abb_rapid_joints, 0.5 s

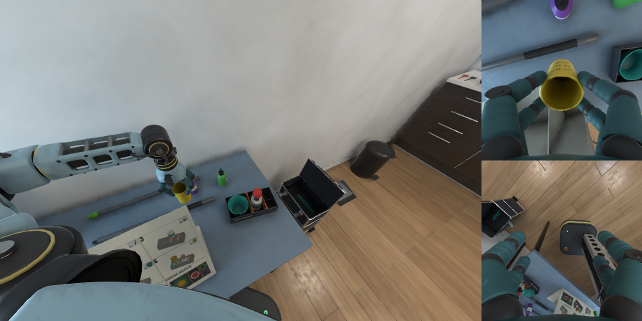R joints 70 133 -54 128 -66 97 -2, 219 -471 1194, 0 0 -100, -100 -6 0, 88, tips 19 -52 131, 19 52 131, -19 52 131, -19 -52 131. L joints 65 86 -77 128 -99 82 -21, 354 326 1006, 0 0 -100, 44 -90 -1, 35, tips 19 26 130, 19 -25 130, -19 -25 130, -19 25 130. Torso joints 802. Base. Head 18 48. Camera 126 24 1500, 64 21 -74, 31 -95 0
T_ROB_R: MoveAbsJ [69.9,132.7,-53.9,128.2,-66.1,97.3,-2.2], vmax, fine, tool0;
T_ROB_R: g_MoveTo 88.0;
T_ROB_R: Set_thumb [19.0,-52.2,131.3];
T_ROB_R: Set_index [18.6,52.0,131.3];
T_ROB_R: Set_middle [-18.6,51.8,131.5];
T_ROB_R: Set_ring [-18.6,-52.1,131.2];
T_ROB_L: MoveAbsJ [65.0,86.0,-77.3,128.2,-99.0,81.8,-21.1], vmax, fine, tool0;
T_ROB_L: g_MoveTo 35.0;
T_ROB_L: Set_thumb [18.7,25.8,130.0];
T_ROB_L: Set_index [18.6,-25.4,130.5];
T_ROB_L: Set_middle [-18.6,-25.4,130.4];
T_ROB_L: Set_ring [-18.6,25.3,130.2];
Set_torso [801.9];
Set_base [0.0,0.0,0.0];
Set_head [17.9,48.0];

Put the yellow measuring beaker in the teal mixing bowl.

T_ROB_R: MoveAbsJ [69.9,132.6,-53.5,128.0,-65.8,97.7,-2.2], vmax, fine, tool0;
T_ROB_R: g_MoveTo 88.4;
T_ROB_R: Set_thumb [19.0,-52.1,131.3];
T_ROB_R: Set_index [18.6,51.5,131.2];
T_ROB_R: Set_middle [-18.6,51.4,131.4];
T_ROB_R: Set_ring [-18.6,-52.6,131.1];
T_ROB_L: MoveAbsJ [71.9,55.9,-79.9,118.9,-101.2,90.6,3.2], vmax, fine, tool0;
T_ROB_L: g_MoveTo 20.1;
T_ROB_L: Set_thumb [18.5,17.6,128.0];
T_ROB_L: Set_index [18.6,-12.0,126.8];
T_ROB_L: Set_middle [-18.6,-12.0,126.7];
T_ROB_L: Set_ring [-18.6,11.9,126.5];
Set_torso [799.6];
